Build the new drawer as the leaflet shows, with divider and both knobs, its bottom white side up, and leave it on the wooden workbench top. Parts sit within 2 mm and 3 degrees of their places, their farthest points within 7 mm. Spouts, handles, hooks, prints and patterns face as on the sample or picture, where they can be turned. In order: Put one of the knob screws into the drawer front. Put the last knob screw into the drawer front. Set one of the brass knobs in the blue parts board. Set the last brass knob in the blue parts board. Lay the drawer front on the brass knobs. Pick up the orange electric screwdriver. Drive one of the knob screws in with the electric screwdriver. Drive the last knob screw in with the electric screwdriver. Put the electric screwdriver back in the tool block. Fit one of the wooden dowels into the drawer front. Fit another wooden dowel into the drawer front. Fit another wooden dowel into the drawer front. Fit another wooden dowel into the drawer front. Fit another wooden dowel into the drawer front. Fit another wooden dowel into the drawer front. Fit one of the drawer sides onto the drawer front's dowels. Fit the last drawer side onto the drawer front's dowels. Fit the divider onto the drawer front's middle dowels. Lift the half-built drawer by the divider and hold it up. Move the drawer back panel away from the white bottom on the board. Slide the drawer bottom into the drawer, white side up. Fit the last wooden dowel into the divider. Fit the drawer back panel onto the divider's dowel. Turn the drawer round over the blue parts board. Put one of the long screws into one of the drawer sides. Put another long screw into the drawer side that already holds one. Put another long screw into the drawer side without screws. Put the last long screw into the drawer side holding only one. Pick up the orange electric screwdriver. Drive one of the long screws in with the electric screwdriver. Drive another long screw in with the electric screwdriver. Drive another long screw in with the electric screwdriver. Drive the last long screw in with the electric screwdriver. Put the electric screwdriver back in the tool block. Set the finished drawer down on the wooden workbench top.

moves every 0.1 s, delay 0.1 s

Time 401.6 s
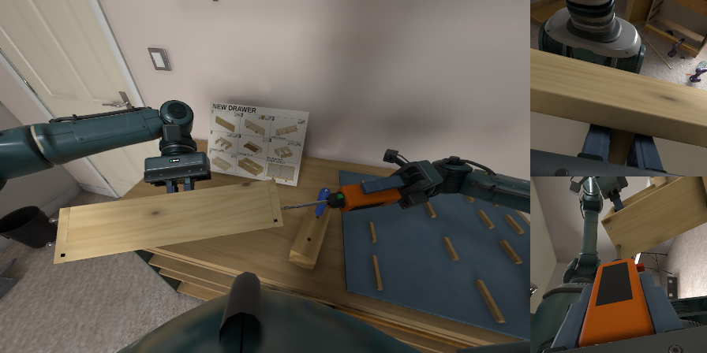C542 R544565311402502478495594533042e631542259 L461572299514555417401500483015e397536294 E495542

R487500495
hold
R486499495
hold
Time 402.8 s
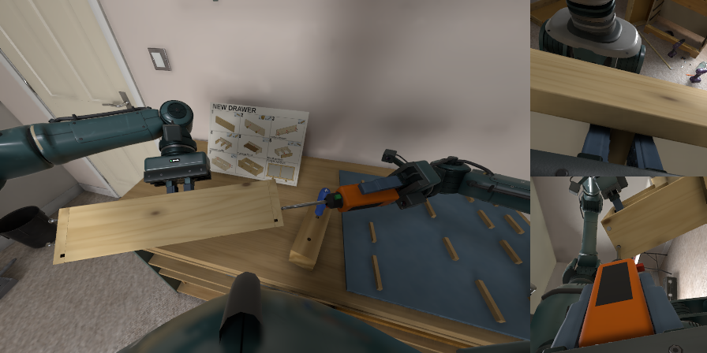C542 R543565311402502478495594533042e631542260 L462572299514555418402500483015e397536294 E495542

R486500495
hold
R486499494
hold
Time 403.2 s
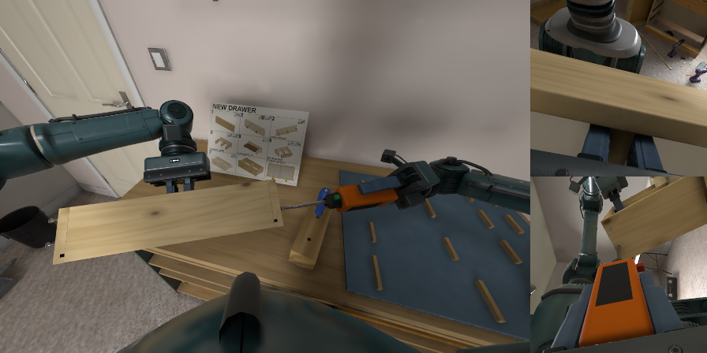C542 R543566311402502478495594533042e631542260 L461572298514555417401500483015e397536294 E495542

R486499495
L512497503
hold
R486499495
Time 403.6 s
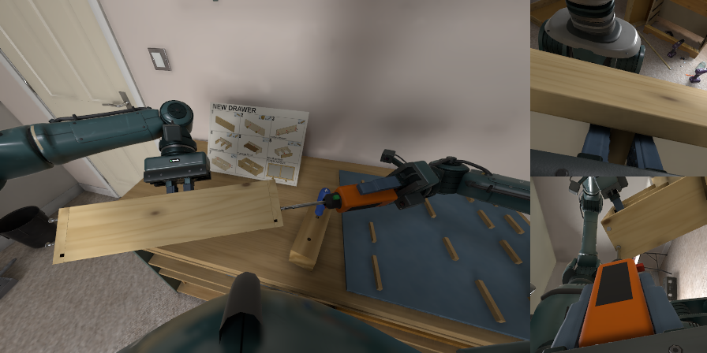C542 R543565311402502478495594533042e631542260 L461572298514555417401500483015e397536294 E495542

hold
R486499494
R486500494
R486500495
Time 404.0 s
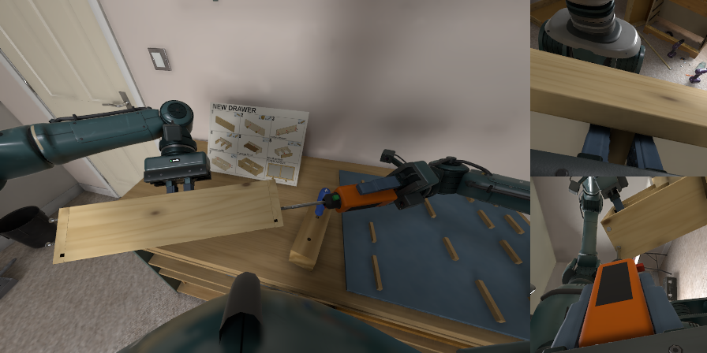C542 R542565311402502478495594533042e631542260 L461572298514554417401500483015e397536294 E495542

R486499495
R486499495
hold
hold
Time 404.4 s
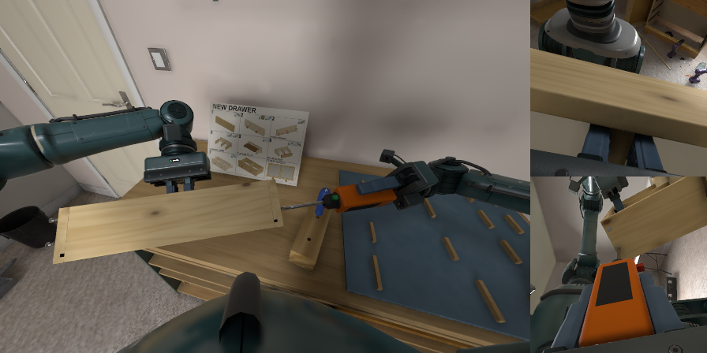C542 R542565311402502478495594534042e631542260 L461572298514554417401500483015e397536294 E495542

hold
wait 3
R490500496 L509498503504496500500
R493500497 L506498502504497500500
R497500499497501499500 L503498501504498500500
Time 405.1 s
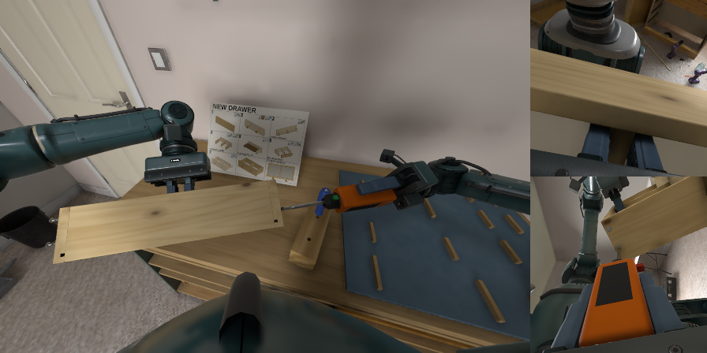C542 R542565311402502478494594534042e631542260 L462572299514554417401500483015e397536294 E495542

R501500500 L501498501504499501500e499495499
R508500501 L500498500503500501500
R516499503 L500498500
R524499505
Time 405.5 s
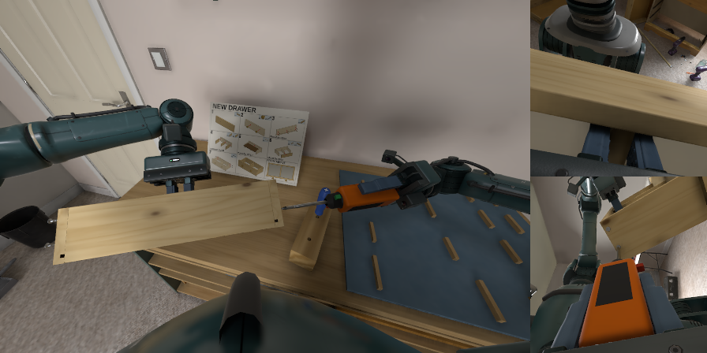C542 R545565312402503479496595531042e631542260 L461572298514556418401499483015e397535294 E495542

R529499504 L500498501
R534499505 L501499503501497500500
R537499506 L501501505501493500500
R531499506501500500500 L501503508501488500500e491499493
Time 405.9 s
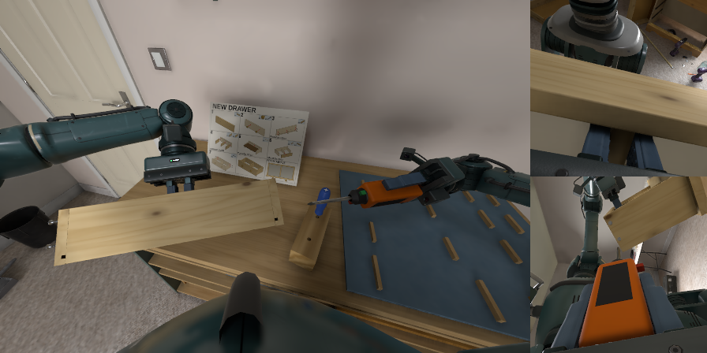C542 R558565314402503479496595531042e632541257 L462573299516556419402499480015e396536294 E495542

R522498504 L501505510502484500500e488502491
R511498501e500498501 L501505512502482500500e487502489
L501503513501481499500e487502489
R500500499 L501501513501481500500e486500487
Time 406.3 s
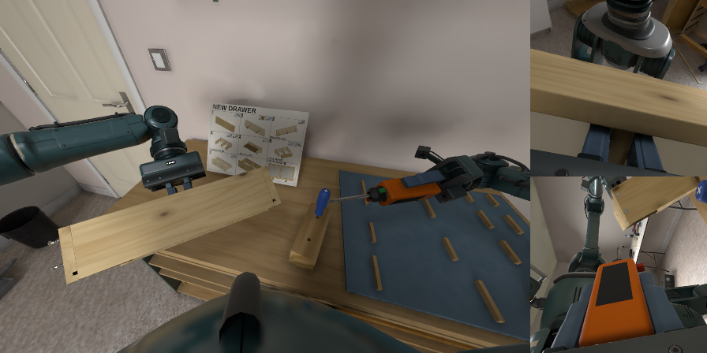C542 R566566315402503479496595532042e632541256 L462576303536556425410500457015e392538290 E495542

L501497513501481501500e487499488
L501494513501482500500e488495487
R500499499 L501493513501482500500
L501492514501481501500
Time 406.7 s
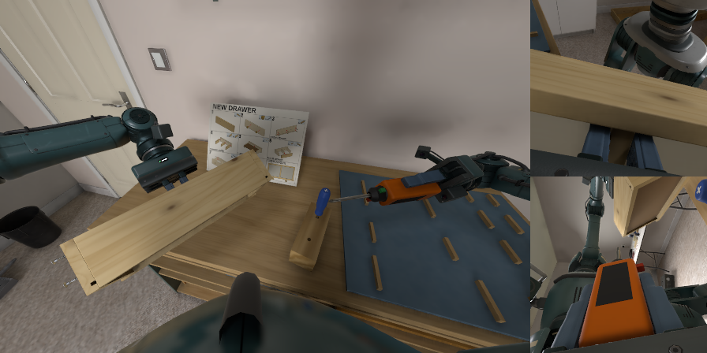C542 R566565315402503479496595532042e632541256 L463576309556556439426501432014e386537285 E495542

L501490514501481501500
L500491513501482500500
L500492513501482500500
L499492514501482501500e490496486
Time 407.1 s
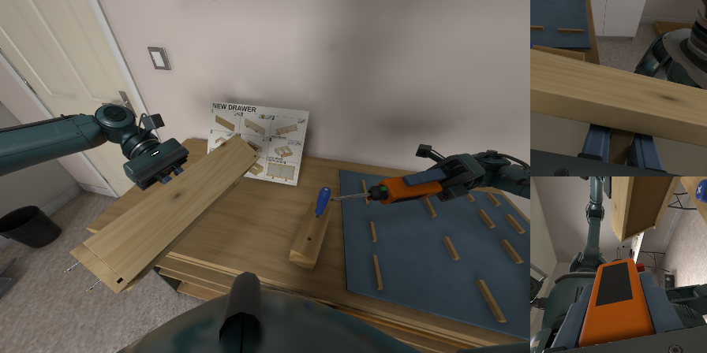C542 R566565315402503479496595532042e632541256 L464573315572556458449501414014e380536278 E495542

L499492514500482501500e490494485
L499492514500481501500e492494487
L499493513500481501500e492495486
L498493513501482501500e493495487
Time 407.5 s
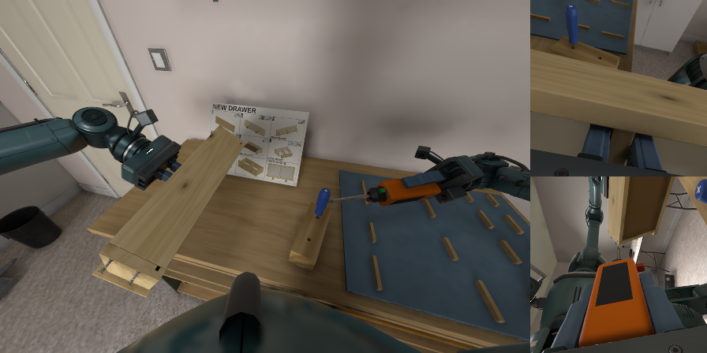C542 R566566315402503479496595532042e632541256 L464572321581556481476500403014e376536272 E495542

L498493513501482500500e493495486
L497493514500482500500
L497494514500482501500
L497495514500482501500
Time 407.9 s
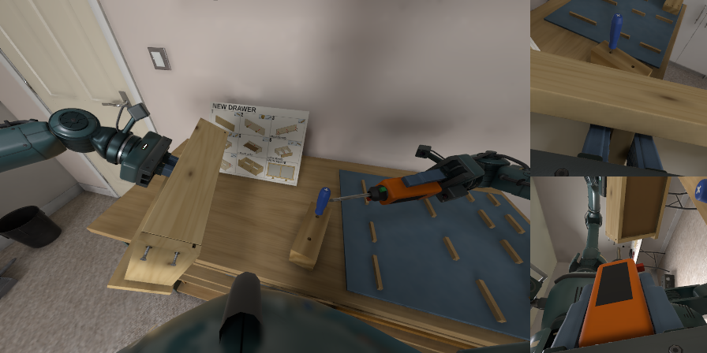C542 R566565315402503479496595532042e632541256 L463569328583555505505501400014e372534265 E495542

L497495513500482500500
L497495513500482500500
L497496513500482501500e499489495
L497497513499482501500e501485498
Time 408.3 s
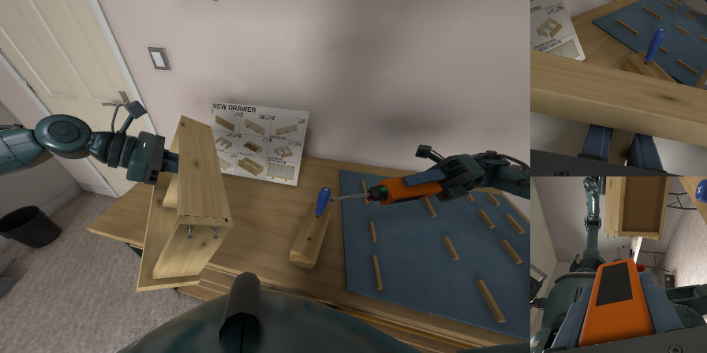C542 R566565315402503479496595532042e632541256 L463569334579555529534501406014e371533261 E495542

L496498512499482501500
L496499512499482500500
L497499512499482500500
L497499511498483500500e505487506
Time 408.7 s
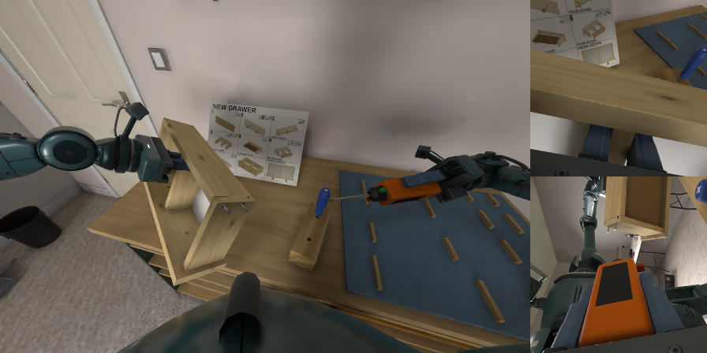C542 R566565315402503479496595532042e632541256 L461570340567555551560501420014e371527260 E495542

L497500510498484500500e504497507
L497503510499483500500e504505510
L497504510499482500500
L496504510499482500500
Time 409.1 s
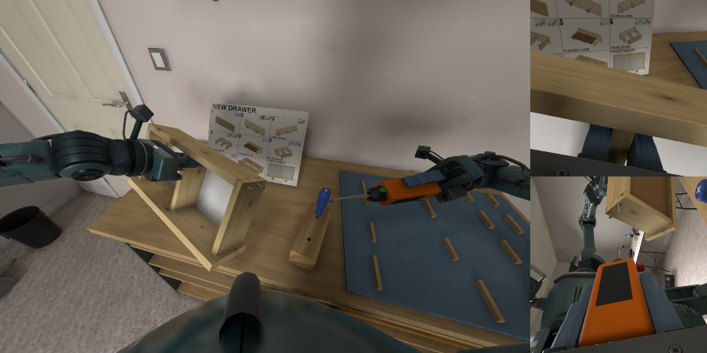C542 R566565315402503479496595532042e632541256 L459571346551554567579501439014e372525263 E495542

R500499500 L495505511498482500500
R497501506502501501500 L496506511499482500500
R494504515504503501500 L495507511499482500500
R489507525507506501500 L495508510498483500500
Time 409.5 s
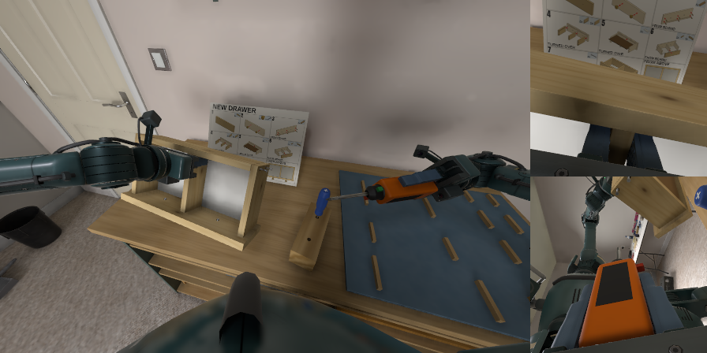C542 R565566317402503480496594534042e632541257 L457575351529554579594501465014e375530270 E495542

R486509534510508502500 L495508509498483500500e516500522
R483510538512508502500 L496506506499487500500
R483510540513509502500e490506528 L497504504499491500500
R483510540512509502500e489504526 L498500502498496500500
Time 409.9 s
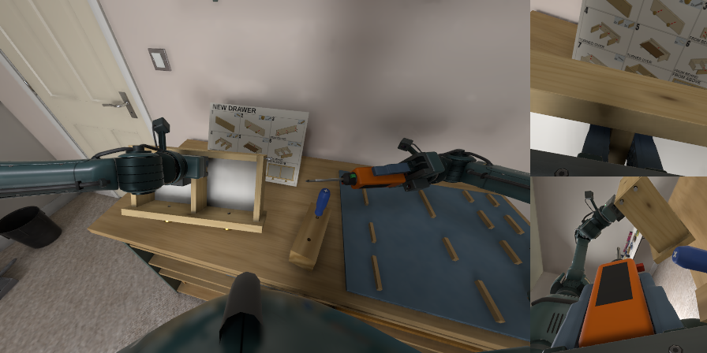C542 R559571332400503491498588548042e629544266 L455579355511554583599500487014e381532279 E495542

R483509539512509502500 L500498499498499500500
R483508534511508502500
R483506528509507502500 L500497498499500500500
R483503518505504501500 L500497498
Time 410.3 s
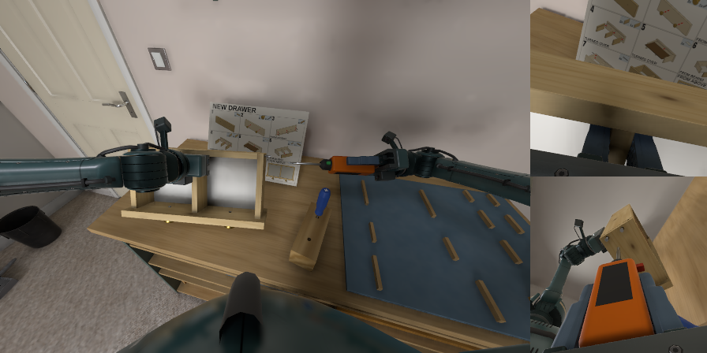C542 R551575348400501503503578562042e624547277 L455579356509555583599500490014e382532280 E495542

R483500508502502501500
R489499501
R496499499
R500498499
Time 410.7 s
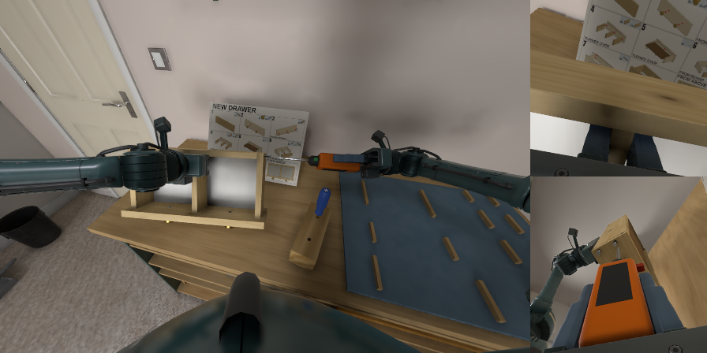C542 R546576352400500506504576565042e621549281 L455579356509555583599500490014e382532280 E495542

L500497498498499500500
hold
L500497498499500500500
hold
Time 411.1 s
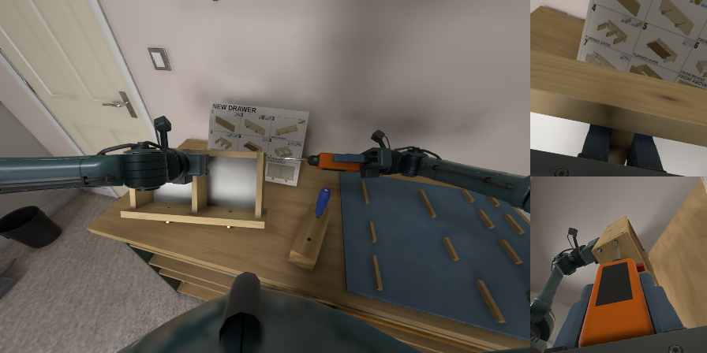C542 R546575352400500506504576565042e621549281 L455579356508556583600500491014e383532281 E495542

L500498498
hold
R499498499501500499500
R497494498501500498500
R495491497501500498500
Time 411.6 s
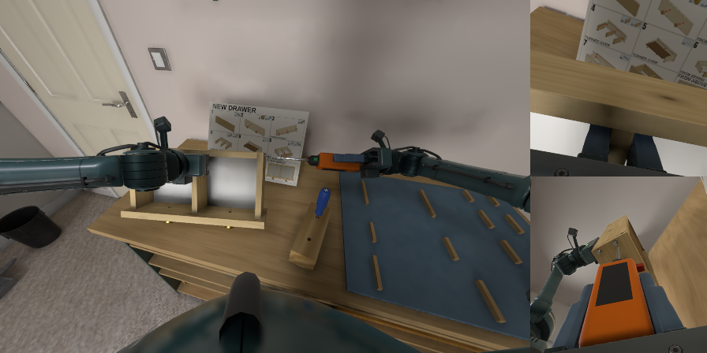C542 R545575352400501506505576565042e621549281 L455579356508556583600500490014e382532281 E495542

R494491497501501497500
R493493498
R493496499500500499500
R494499499 L501497498
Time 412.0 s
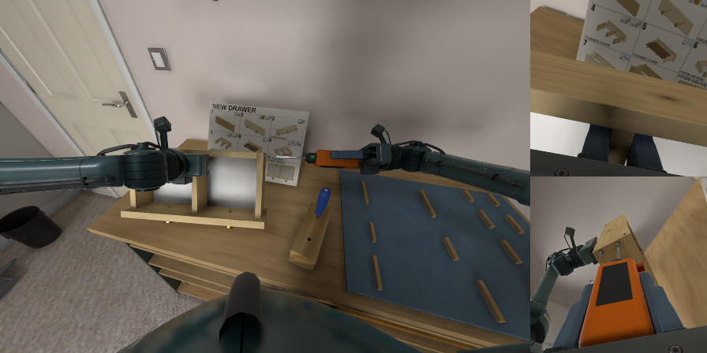C542 R543572352400505507508575566042e622547280 L455579356508556583600500491014e382532281 E495542

R495499499 L502497498499501500500
R496499498 L504497498499502500500
R496498498500499501500 L506497497
R494499498 L507497496499503500500
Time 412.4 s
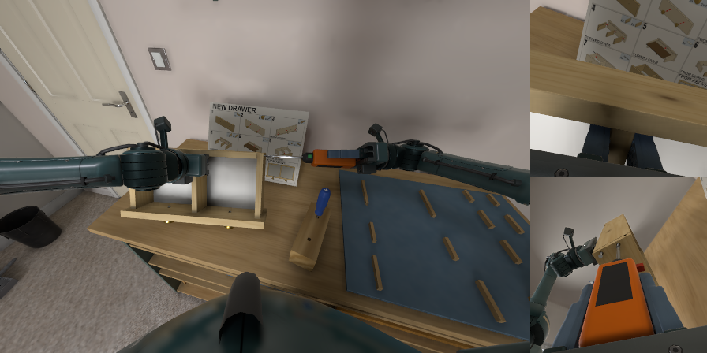C542 R541572352400505507509575566042e622547280 L455579356508556583600500490014e382532281 E495542

R493499498 L508496496
R492498498 L509496496500504499500
R490498497500499501500 L511496496500505499500
R489498497 L513496495
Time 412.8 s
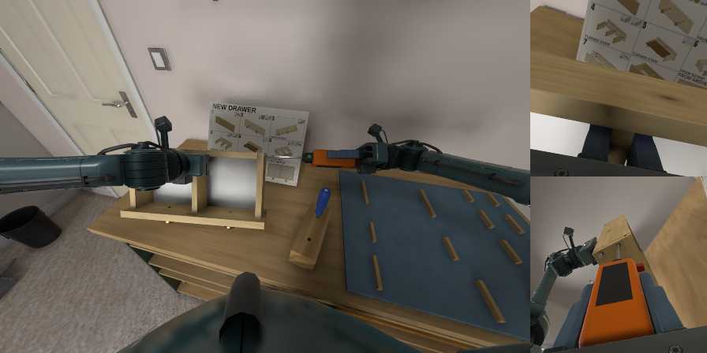C542 R541572352400505507508575566042e622547281 L455579356508556582600500490014e383532281 E495542

R488498497 L514496495499506499500
R487498497500498501500 L516495495500507499500
R485498497 L516495495
R484498497 L516495494500507499500
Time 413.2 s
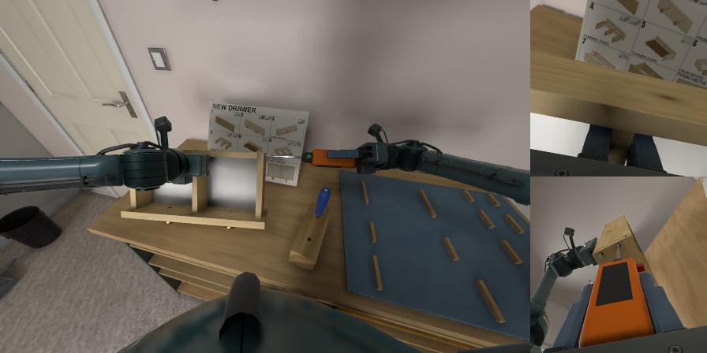C542 R541572352400505507508574566042e622547281 L455579356509556582599500490015e382532281 E495542

R484498496 L517496494
R484498496 L518495494500508499500
hold
hold
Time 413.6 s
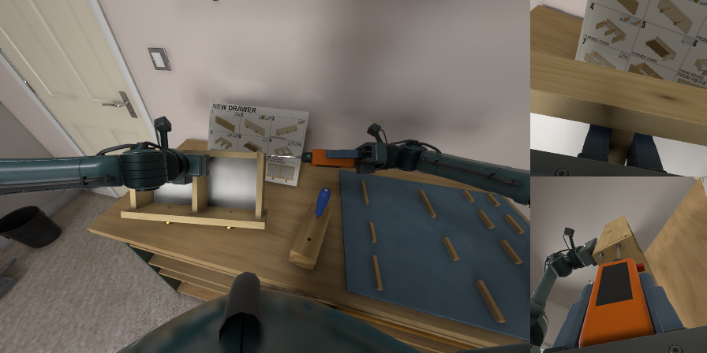C542 R540572352400505507509574566042e622547281 L455579355509556582599500490015e382532281 E495542

hold
hold
R484499497
hold
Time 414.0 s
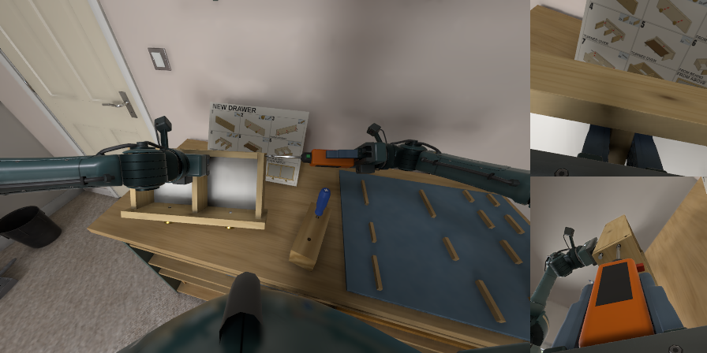C542 R540572352400505507508574567042e622547281 L455579355509556582599500489015e382532281 E495542

R484498497
R484498497
hold
R484499497
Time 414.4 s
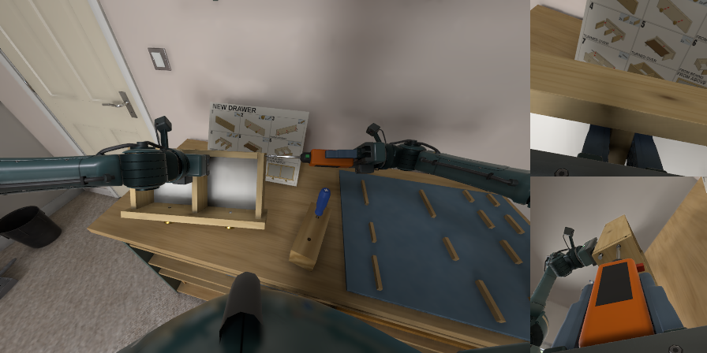C542 R540572352400505507508574567042e622547281 L455579355509557582599500489015e382532281 E495542

R484499497
R484498496
R484498496
R483498497
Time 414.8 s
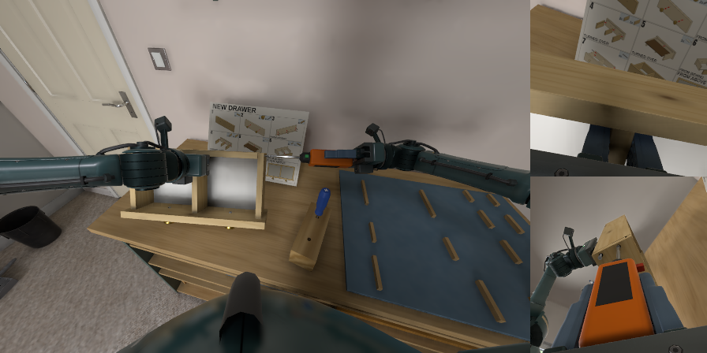C542 R539572352400505507508574567042e622547281 L455579355509557582599500489015e382532280 E495542

L518495495
hold
R484499496
R483499496
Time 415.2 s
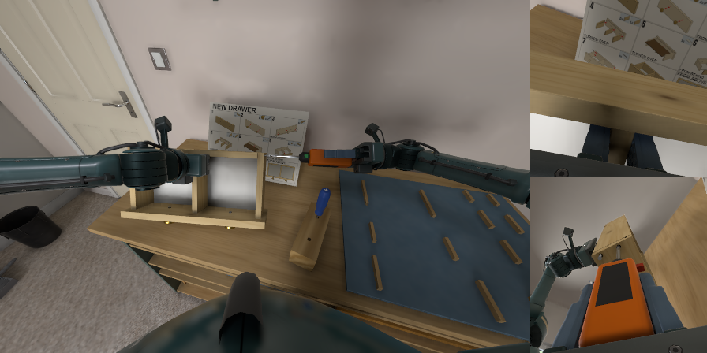C542 R539572352400505507508574567042e621547281 L455579355509557582599500490015e382532281 E495542

hold
R483498496
R483498496
R483498496
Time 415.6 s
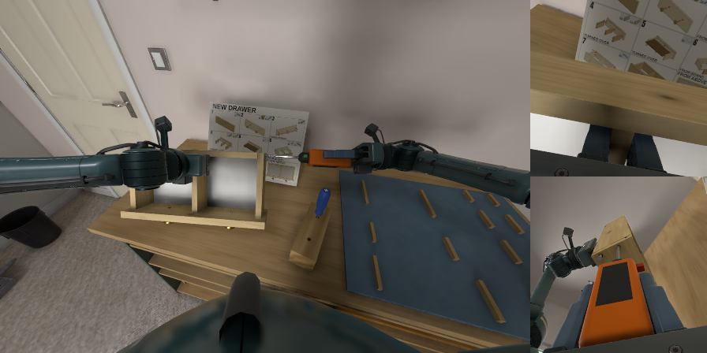C542 R539572352400505507509574567042e621547281 L455579355509557582599500490015e382532281 E495542

R483498496
R482498496
hold
hold
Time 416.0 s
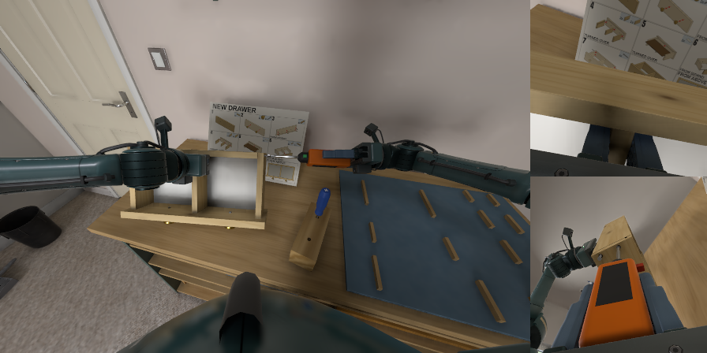C542 R538572352400505508509574567042e621547282 L455579355509557582599500490015e382532281 E495542

R482499496
hold
R482498496
R482498496 L520495494
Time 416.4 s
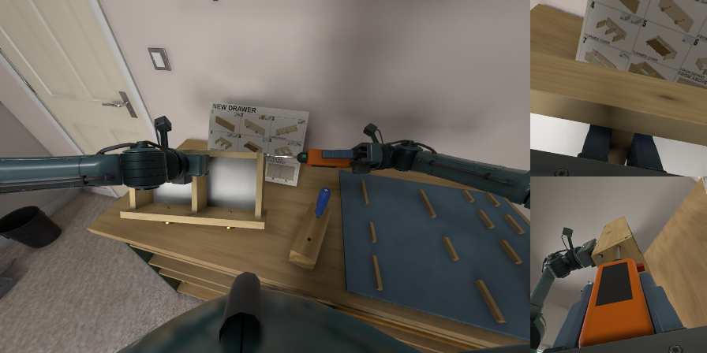C542 R538572352400505508509574567042e621547282 L455579355508557582599500490015e382532281 E495542

hold
R482498496
L520494495501509499500
R482498496
